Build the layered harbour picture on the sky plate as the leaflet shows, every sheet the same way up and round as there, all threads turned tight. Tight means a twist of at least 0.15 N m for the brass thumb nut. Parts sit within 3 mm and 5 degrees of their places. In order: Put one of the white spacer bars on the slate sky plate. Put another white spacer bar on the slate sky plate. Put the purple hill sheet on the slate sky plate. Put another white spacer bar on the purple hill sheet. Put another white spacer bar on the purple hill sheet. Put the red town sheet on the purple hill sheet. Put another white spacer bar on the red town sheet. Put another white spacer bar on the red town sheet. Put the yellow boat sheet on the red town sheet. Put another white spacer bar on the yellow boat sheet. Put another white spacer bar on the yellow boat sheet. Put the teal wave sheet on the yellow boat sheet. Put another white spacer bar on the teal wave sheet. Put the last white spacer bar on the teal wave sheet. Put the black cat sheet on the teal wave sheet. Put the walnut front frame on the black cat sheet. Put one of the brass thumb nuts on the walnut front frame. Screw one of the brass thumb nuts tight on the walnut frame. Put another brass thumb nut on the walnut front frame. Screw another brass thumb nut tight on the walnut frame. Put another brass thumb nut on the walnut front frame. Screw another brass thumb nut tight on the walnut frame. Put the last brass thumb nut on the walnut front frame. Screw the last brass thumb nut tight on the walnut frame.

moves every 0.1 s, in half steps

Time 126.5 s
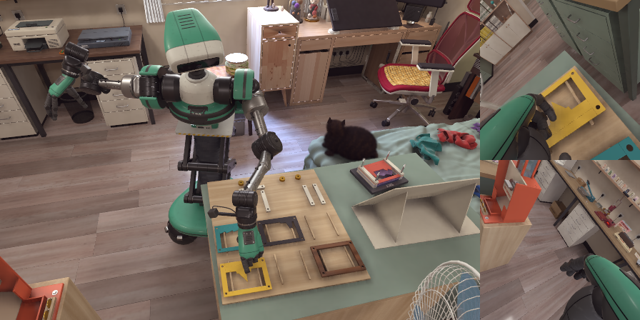C542 R335654497500600500429500430096t515488623i521606624m504606625r487607622l472604602e325662572 L501724382498599513483487598032t516485608i515419609m506456574r490460566l479461559e524684480

L468498468476500496500
L474502474480500497500
L483502481486500499500
L491502491
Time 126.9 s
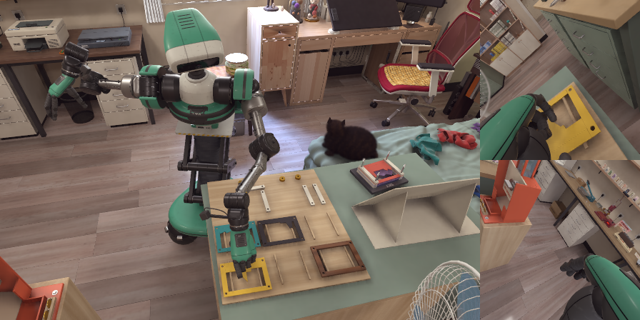C542 R335654497500600500429500430096t515488623i521606624m504606625r487607622l472604602e325662572 L497725376500600501483499599031t516485608i516421608m506456574r490460566l479461559e522685480

hold
hold
hold
L502506500
L502512500
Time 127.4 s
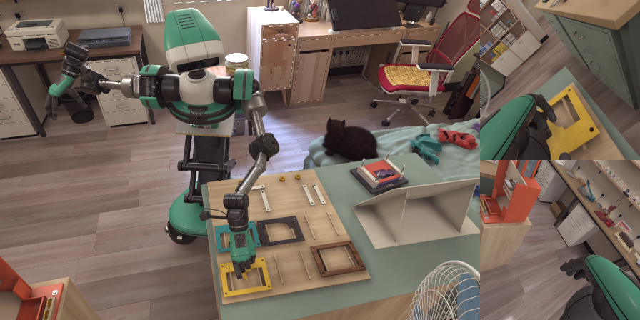C542 R335654497500600500429500430096t515488623i521606624m504606625r487607622l472604602e325662572 L496725376500600500483500599031t516485608i516421608m506456574r490460566l479461559e521685480

L500516498
L498518498
L498516500
L500514502
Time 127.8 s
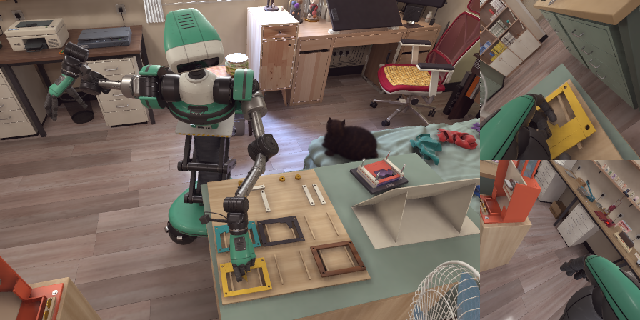C542 R335654497500600500429500430096t515488623i521606624m504606625r487607622l472604602e325662572 L496729376500600501483499599031t516485608i516421608m506456574r490460566l479461559e521686480

hold
hold
hold
Lt501496499i501505499
hold
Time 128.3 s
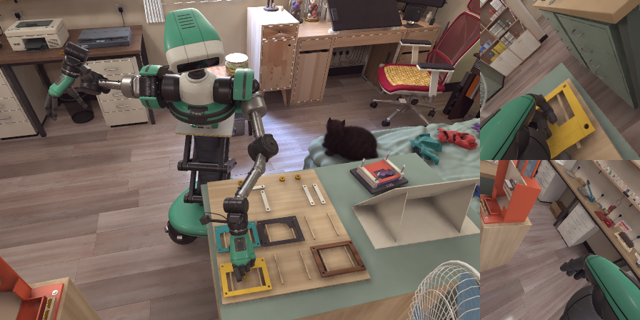C542 R335654497500600500429500430096t515488623i521606624m504606625r487607622l472604602e325662572 L496730376500600500483500599028t516483607i516423608m506456574r490460566l479461559e521686480

hold
Lt501496500i501505500
Li500505500
Lt500501500i500501500
L500500500t499499499i500502499m500500499r500500499l500500499
Lt500496498i501504498m500500497r500500497l500500497
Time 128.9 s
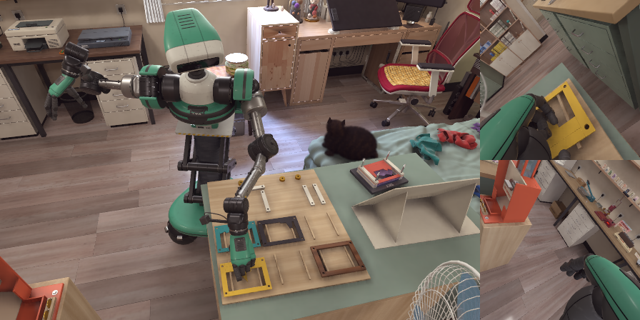C542 R335654497500600500429500430096t515488623i521606624m504606625r487607622l472604602e325662572 L496730376500600500483500599024t516481607i517427608m507456574r490460566l479461559e521686480

hold
Lt500495499m500500497r500500497l501500497
Li500505499m500500497r500500497l501499497
Lm500500497r500500497
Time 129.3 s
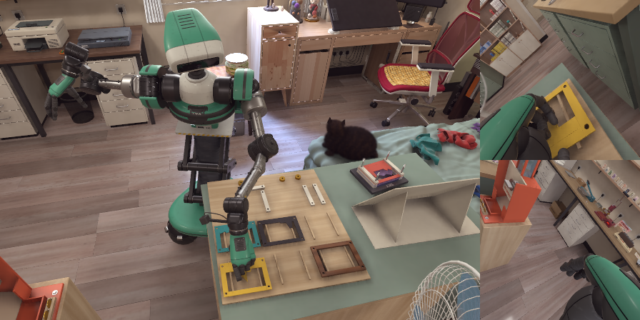C542 R335654497500600500429500430096t515488623i521606624m504606625r487607622l472604602e325662572 L496730376500600500483500599022t516479606i517428607m507456570r490460562l479461555e521686480

Li500504499m500500497r500500497l500500498
Lm500500497r500499497l500499498
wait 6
L500498500
L500496500
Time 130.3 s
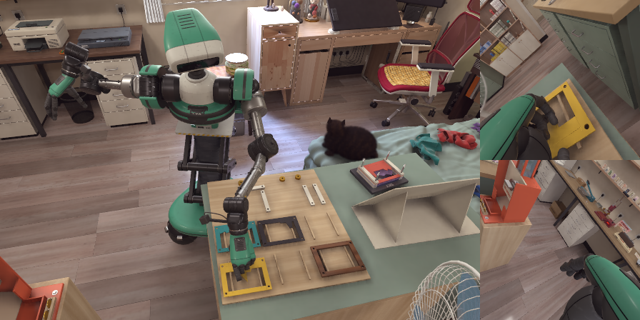C542 R335654497500600500429500430096t515488623i521606624m504606625r487607622l472604602e325662572 L496730376500600500483500599022t516479606i517428607m507456566r490459558l479459553e521686480

L502490500
L502484500
L502476502
L506468506t501496499i501505499m500499498r499499499
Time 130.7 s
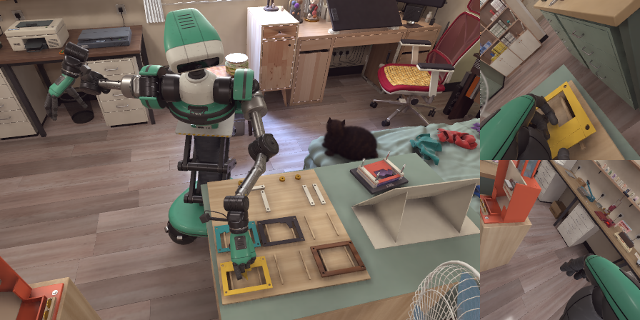C542 R335654497500600500429500430096t515488623i521606624m504606625r487607622l472604602e325662572 L497727376500600501483499599022t516479606i517428607m507456566r490459558l479459553e521686480

L530462524l500499499
L557460544500498500500
L583462564500496500500m500500498r500499498l500499499
L596462575500496500500
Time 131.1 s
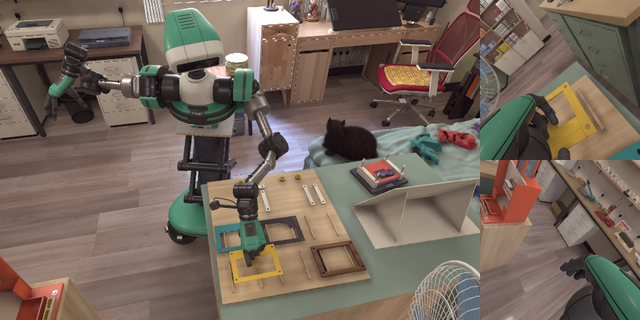C542 R334654497500600500429500430096t515488623i521606624m504606625r487607622l472604602e325662572 L507719384500600499481501598023t517479607i517428607m507455564r490458557l478458552e534688485

L602462581502496500500e605504563
L604462581502496500500e601492567
L604464581502496502500
L602464581502496502500
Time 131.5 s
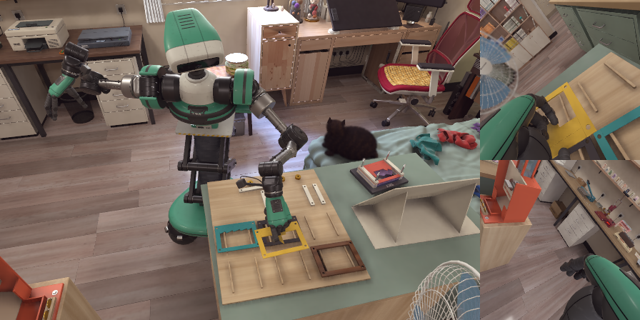C542 R335654497500600500429500430096t515488623i521606624m504606625r487607622l472604602e325662572 L528711401500600499478501598023t517479607i517428608m507455563r490458556l478458551e555688499

L604462581
L604462581502496500500
L606464583502496500500
L602466581502496502500
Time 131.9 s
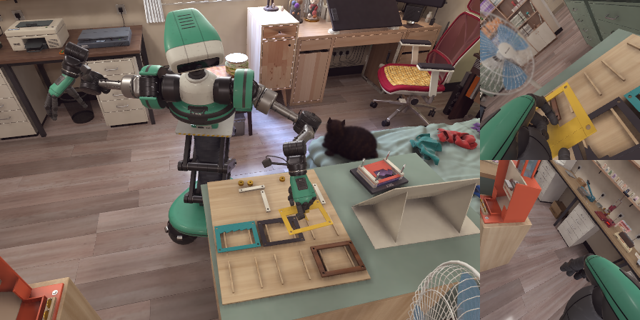C542 R335654497500600500429500430096t515488623i521606624m504606625r487607622l472604602e325662572 L549703417500600499476501597023t517479607i517428608m507455563r490458556l478458551e571680518

L591470572502496502500e555380600
Re500498500 L574474559e534344588
L566478553502498500500e509338576
L581480562502496500500e492360581
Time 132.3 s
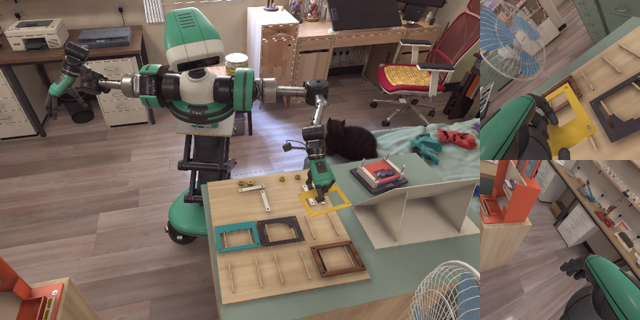C542 R335654497500600500429500430096t515488623i521606624m504606625r487607622l472604602e325662572 L565697430500600499474501597023t517479607i517428608m507455563r490458556l478458551e579651537

L596486575502496500500e482394584
L608484582498494502500
L608496584
L606500583500496500500
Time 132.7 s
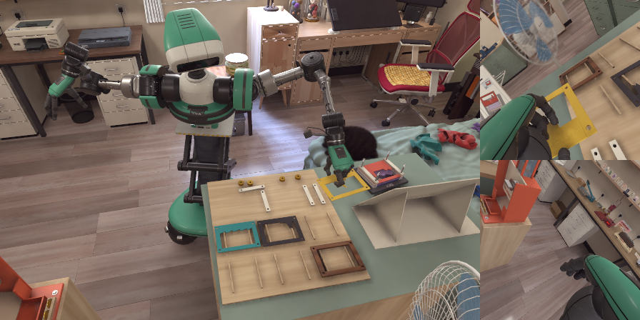C542 R335654497500600500429500430096t515488623i521606624m504606625r487607622l472604602e325662572 L586695447500600499471501596023t517479607i517428608m507455563r490458556l478458551e575634554

L604500581502496500500
L604500581502496500500
L604500581502496500500
L604500583502496500500
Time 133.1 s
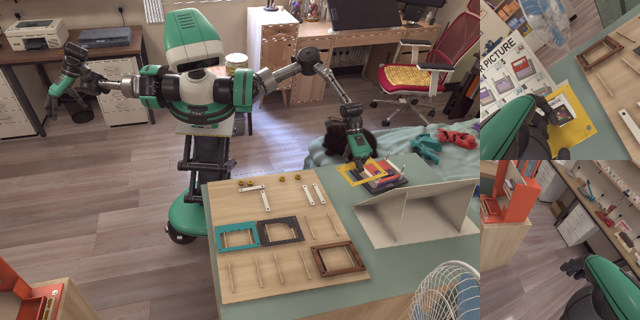C542 R335654497500600500429500430096t515488623i521606624m504606625r487607622l472604602e325662572 L608695464500600500468500595023t517479607i517428608m507455563r490458556l478458551e573633565

L604500583500496500500
L604500581500496500500
L604500579500496498500
L596500573502496498500
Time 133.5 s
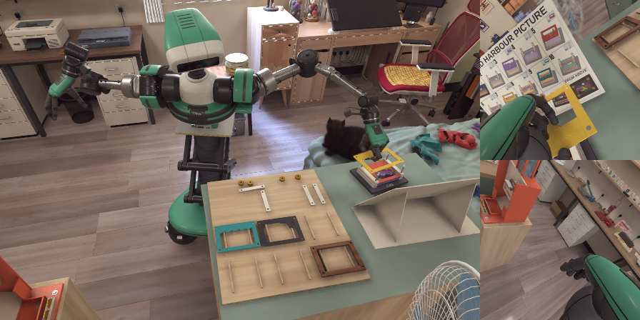C542 R335654497500600500429500430096t515488623i521606624m504606625r487607622l472604602e325662572 L630695481500600499465501594023t517479607i517428608m507455563r490458556l478458551e573639571

L583502564
L553510542
L526520520500498500500
L508516505
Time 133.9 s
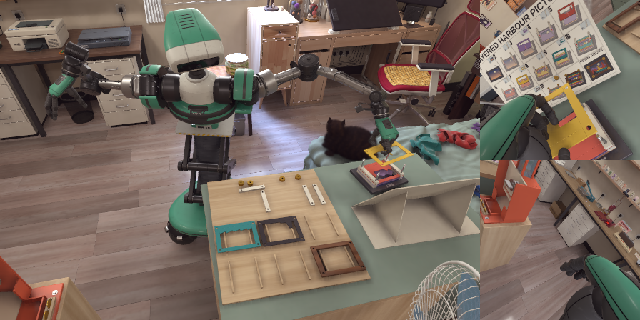C542 R335654497500600500429500430096t515488623i521606624m504606625r487607622l472604602e325662572 L642697491500600500464500593023t517479607i517428608m507455563r490458556l478458551e574644571

hold
hold
hold
hold
L500510500500500506500
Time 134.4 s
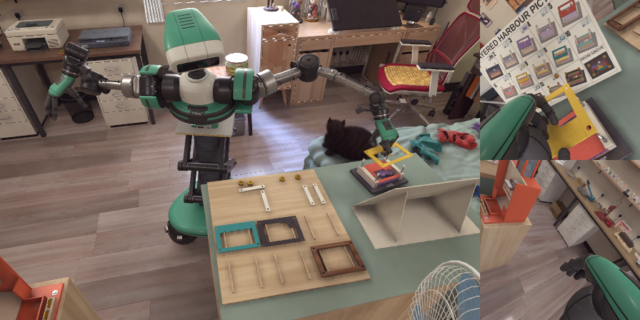C542 R335654497500600500429500430096t515488623i521606624m504606625r487607622l472604602e325662572 L642698491500600500464500593023t517479607i517428608m507455563r490458556l478458551e575644571

L500520502499500512500
L500526502497500514500
L502526502497500514500
L500516500
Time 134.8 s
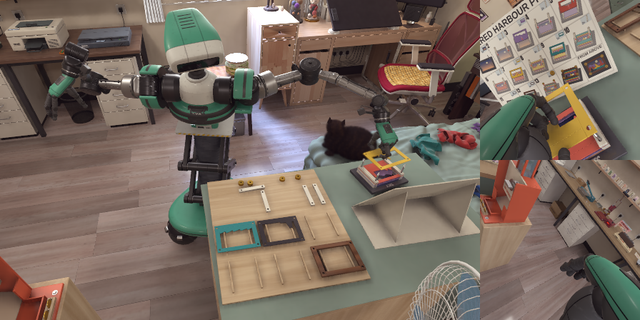C542 R335654497500600500429500430096t515488623i521606624m504606625r487607622l472604602e325662572 L642703491490600498463498593023t517479607i517428608m507455563r490458556l478458551e576647568

hold
hold
hold
hold
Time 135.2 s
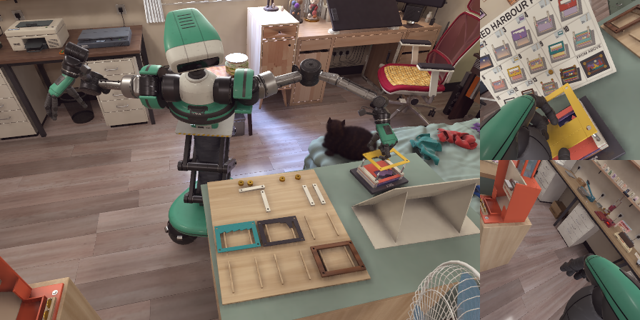C542 R335654497500600500429500430096t515488623i521606624m504606625r487607622l472604602e325662572 L642704491489599498464498593023t517479607i517428608m507455563r490458556l478458551e576648568

L500506500
L500512500
L500518500
L500520500
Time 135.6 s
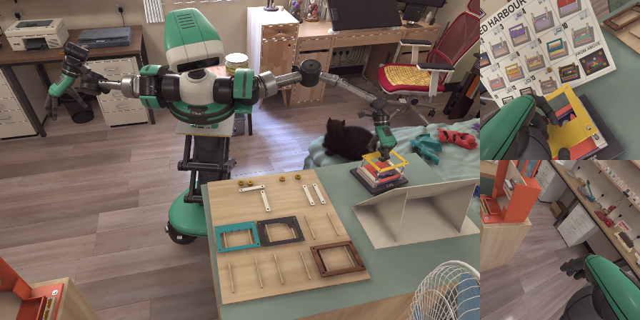C542 R335654497500600500429500430096t515488623i521606624m504606625r487607622l472604602e325662572 L642707491489599498464498593023t517479607i517428608m507455563r490458556l478458551e576648568

L500520500500502500500
L500516500
L500508500500500500500
hold
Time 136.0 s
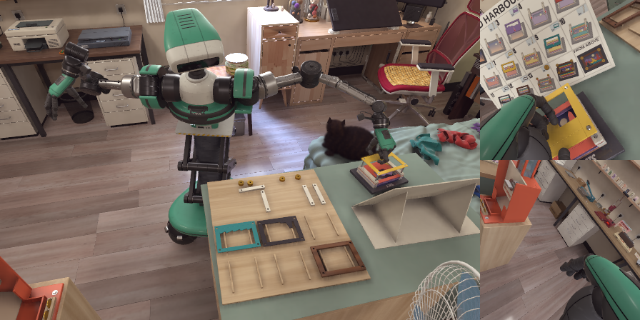C542 R335654497500600500429500430096t515488623i521606624m504606625r487607622l472604602e325662572 L642709491489599498464498593023t517479607i517428608m507455563r490458556l478458551e577650567

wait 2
L500500500
L500504500
L500512500
L500518500
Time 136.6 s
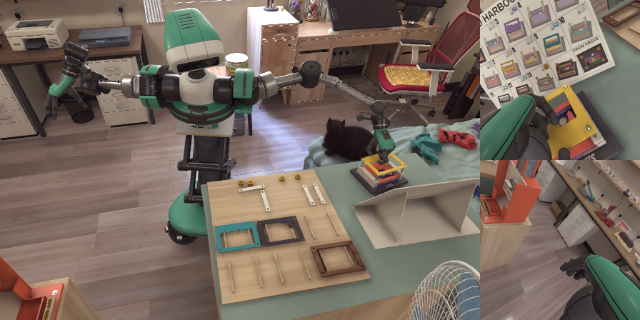C542 R335654497500600500429500430096t515488623i521606624m504606625r487607622l472604602e325662572 L642711491489599498464498593023t517479607i517428608m507455563r490458556l478458551e577650567

L500514500
hold
hold
hold
L500500502
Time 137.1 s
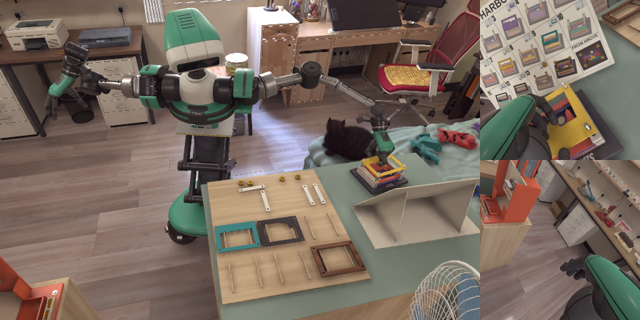C542 R335654497500600500429500430096t515488623i521606624m504606625r487607622l472604602e325662572 L642713491489599498464498593023t517479607i517428608m507455563r490458556l478458551e577650567

L500504500
L500514500
L500522500
L500526500
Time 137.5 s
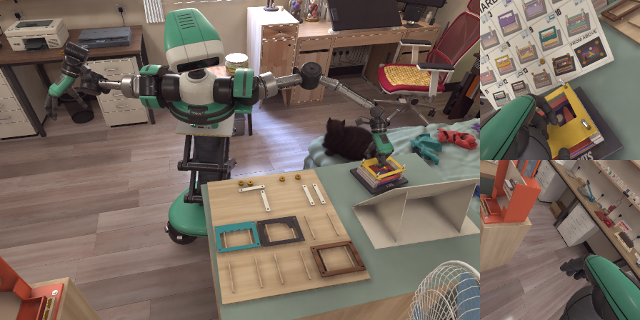C542 R335654497500600500429500430096t515488623i521606624m504606625r487607622l472604602e325662572 L642716492489599498464498593023t517479607i517428608m507455563r490458556l478458551e577651567

L500526500
L500520500
L500514500
hold
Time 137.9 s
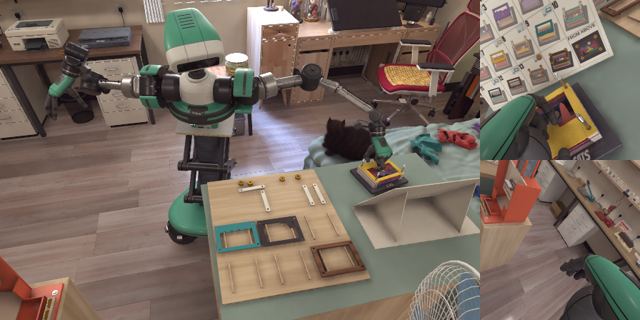C542 R335654497500600500429500430096t515488623i521606624m504606625r487607622l472604602e325662572 L642720492489599498464498593023t517479607i517428607m507455563r490458556l478458551e577653566

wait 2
Lt500497499i500504499
Lt500499500i500501500
Lt500501500i500499500
Lt500502500
Lt500503500i500498500
Lt500503500i500497500
Lt499504501i499495501m500500502r500501501l500501501
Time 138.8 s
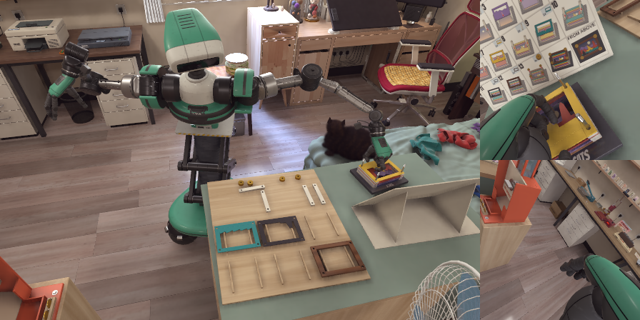C542 R335654497500600500429500430096t515488623i521606624m504606625r487607622l472604602e325662572 L642720492489599498464498593027t517483607i517425607m507455563r490458556l478458551e577653566

Lm500501506r500501504l500500503
Ll500501504
Lm500500506r500501507
Lm500500506l501503504
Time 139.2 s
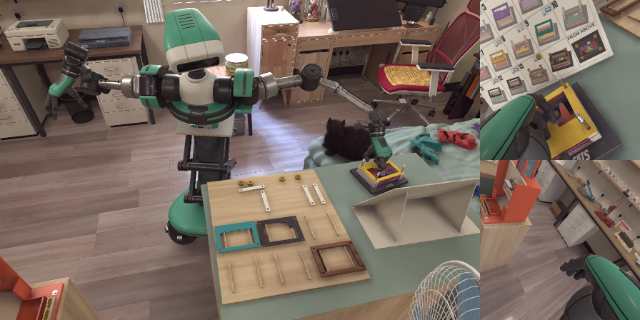C542 R335654497500600500429500430096t515488623i521606624m504606625r487607622l472604602e325662572 L642720492489599498464498593031t516485608i516422608m507456570r490459563l478459555e577653566

L500498500r500501505l501502503
L500496500r500500502l501501503
Lr500500501
L500496500l500500502
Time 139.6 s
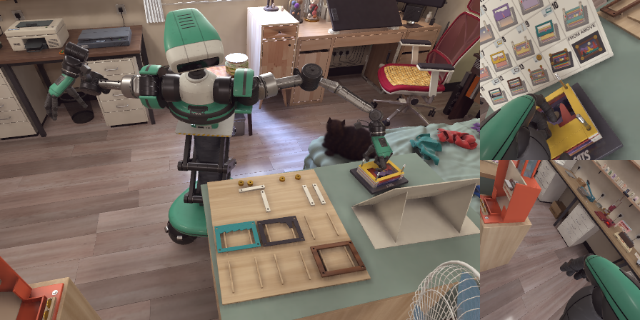C542 R335654497500600500429500430096t515488623i521606624m504606625r487607622l472604602e325662572 L642720492489599498464498593031t516485608i516422608m507456574r490460566l479461559e577653566

L502488500l500500501
L502474500
L500448500
L492426501
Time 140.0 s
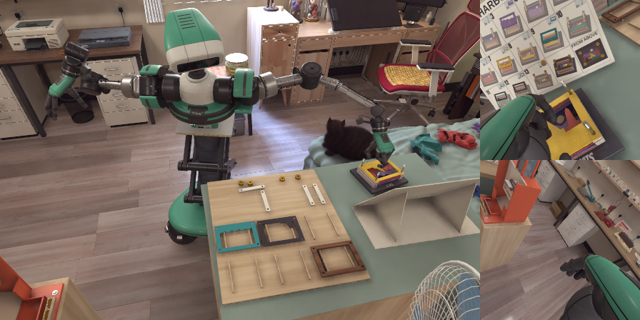C542 R335654497500600500429500430096t515488623i521606624m504606625r487607622l472604602e325662572 L642712491489599498464498593031t516485608i516422608m507456574r490460566l479461560e577651567

L466420494500502500500
L435428485500504498500
L406454477500506496500e471450544
L388482474500506494500
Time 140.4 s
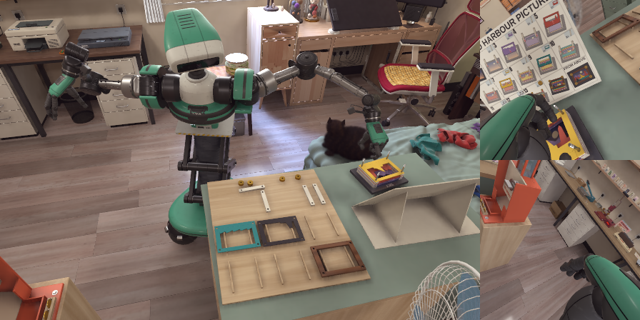C542 R335654497500600500429500430096t515488623i521606624m504606625r487607622l472604602e325662572 L630700488491600498466499594031t516485608i516422608m507456574r490460566l479461560e573643574

L378500471500506494500
L378502471500508494500
L378502471502508496500
L382500470502508496500
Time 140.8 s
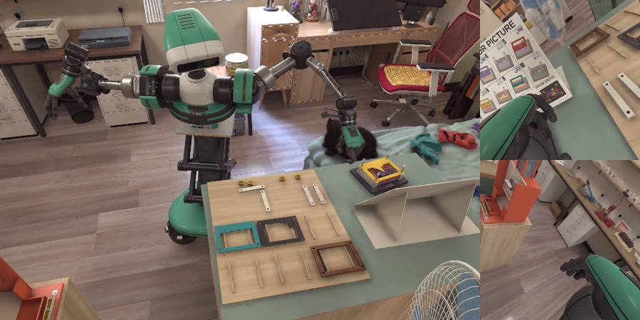C542 R335654497500600500429500430096t515488623i521606624m504606625r487607622l472604602e325663571 L602700481497600500472500596031t516485608i516422608m507456574r490460566l479461560e567633580

L394500474500506496500
L412500478500506496500
L437500487
L461502491500502500500
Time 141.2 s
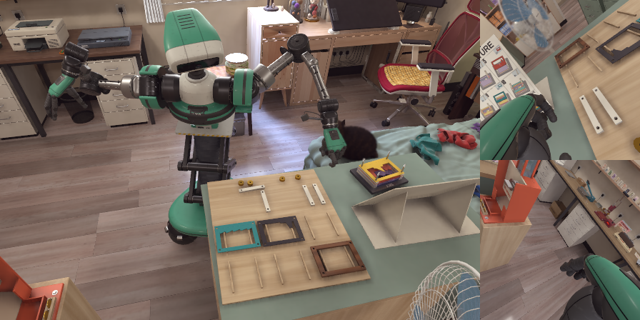C542 R334654497500600500429500430096t515488623i521606624m504606625r487607622l472604602e325663572 L585700477500600500475500597031t516485608i516422608m507456574r490460566l479461560e563624578

L484500497e495486492
L496500498e498492496
hold
L500500500
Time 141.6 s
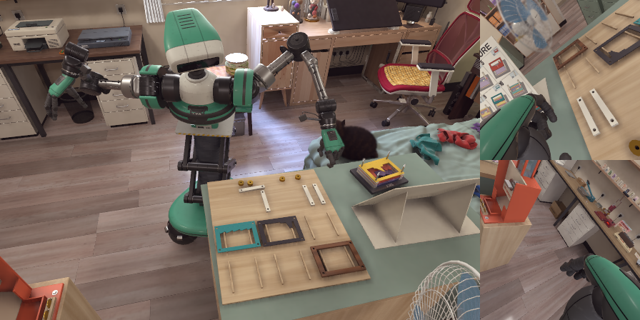C542 R335654497500600500429500430096t515488623i521606624m504606625r487607622l472604602e325663572 L584700477499600500475500597031t516485608i516422608m507456574r490460566l479461560e562623578

B500501501
B496505509
B490513522
B483522538
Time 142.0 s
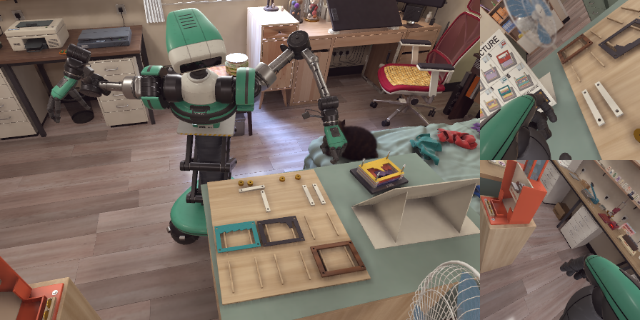C542 R340655493501600500432501427096t515488623i521606624m504606625r487607622l472604602e327663569 L590700484500600500471500596031t516485608i516422608m507456574r490460566l479461560e564623582

B477529549
B473532556
B473533558
B476530554
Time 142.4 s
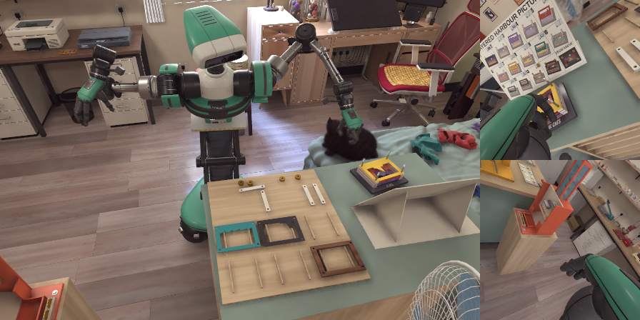C542 R366654488500600500443500418096t515488623i521606624m504606625r487607622l472604602e342662560 L615701514499600500458500591031t516485608i516422608m507456574r490460566l479461560e574623609

B480525544
B486517530
hold
hold
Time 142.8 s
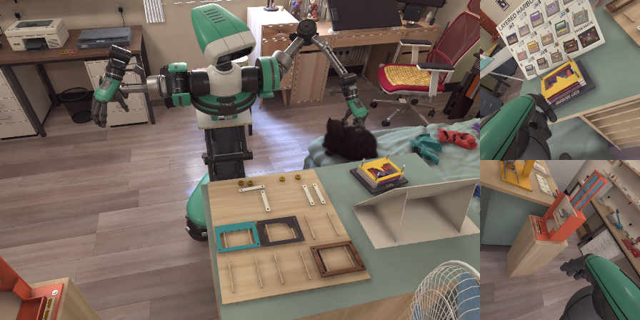C542 R381653486500600500451500413096t515488623i521606624m504606625r487607622l472604602e351662555 L627701534499600499450500587031t516485608i516422608m507456574r490460566l479461560e578623625

hold
hold
hold
hold
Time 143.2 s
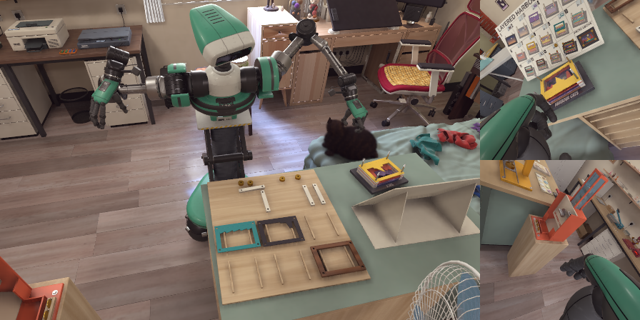C542 R381654485500600500451500413096t515488623i521606624m504606625r487607622l472604602e351663555 L626700533499600499450500587031t516485608i516422608m507456574r490460566l479461560e578623625

hold
hold
hold
Lt501501504i500497505m499500505
